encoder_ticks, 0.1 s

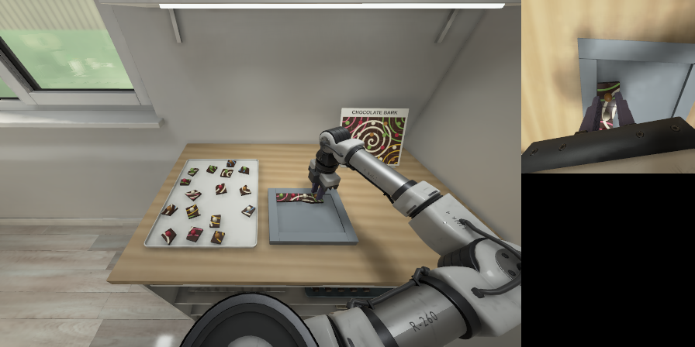R joints 88 96 -85 106 -83 93 -79, 643 -275 56, 0 0 -100, -99 -13 0, 25. Torso joints 596. Base. Head -8 42. Camera 253 -12 534, 74 -10 -67, -14 -99 0
3044,3135,1082,3250,1099,3107,1154,25,596,0,0,2048,1956,2526

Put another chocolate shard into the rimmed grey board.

3017,3154,1101,3242,1123,3123,1171,25,596,0,0,2048,1956,2526
